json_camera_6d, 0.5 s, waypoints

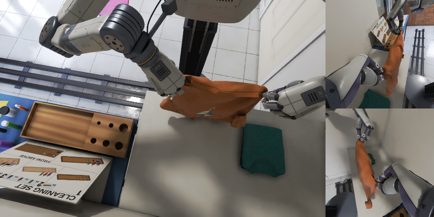R 47 -80 544, 28 3 96, 59 78 -20, 0, tips 14 41 124, 22 51 126, 3 51 126, -13 47 122, -28 49 109. L 292 -34 523, -13 -3 99, 85 -52 9, 0, tips 15 -38 125, 22 -52 126, 6 -52 126, -13 -47 121, -28 -49 109. Base. Camera 893, -2 -30 -95
{"right": {"position": [0.047, -0.080, 0.544], "rotation": [0.759, -0.619, -0.201, 0.587, 0.785, -0.199], "gripper": 0.000, "thumb": [0.014, 0.041, 0.124], "index": [0.022, 0.051, 0.126], "middle": [0.003, 0.051, 0.126], "ring": [-0.013, 0.047, 0.122], "little": [-0.028, 0.049, 0.109]}, "left": {"position": [0.292, -0.034, 0.523], "rotation": [-0.516, -0.851, -0.093, 0.847, -0.524, 0.089], "gripper": 0.000, "thumb": [0.015, -0.038, 0.125], "index": [0.022, -0.052, 0.126], "middle": [0.006, -0.052, 0.126], "ring": [-0.013, -0.047, 0.121], "little": [-0.028, -0.049, 0.109]}, "base": [0.000, 0.000, 0.000]}

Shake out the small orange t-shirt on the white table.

{"right": {"position": [0.018, -0.070, 0.596], "rotation": [0.756, -0.621, -0.208, 0.591, 0.783, -0.194], "gripper": 0.000, "thumb": [0.020, 0.078, 0.104], "index": [0.019, 0.028, 0.115], "middle": [0.005, 0.041, 0.120], "ring": [-0.013, 0.048, 0.122], "little": [-0.027, 0.049, 0.109]}, "left": {"position": [0.264, -0.024, 0.576], "rotation": [-0.509, -0.855, -0.100, 0.852, -0.517, 0.084], "gripper": 0.000, "thumb": [0.020, -0.079, 0.104], "index": [0.018, -0.029, 0.115], "middle": [0.005, -0.040, 0.120], "ring": [-0.013, -0.047, 0.122], "little": [-0.028, -0.049, 0.109]}, "base": [0.000, -0.001, 0.000]}
